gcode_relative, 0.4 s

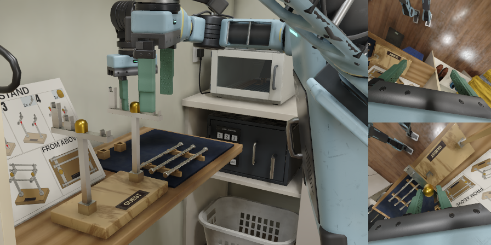R 465 -140 230, -2 2 -100, 75 66 -1, 35. L 321 206 334, 0 0 -100, 0 100 0, 110. Base. Camera 181 787 462, 16 -95 -28, -98 -17 2

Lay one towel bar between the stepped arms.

T1 G91 G1 X0.2 Y0.5 Z6.6
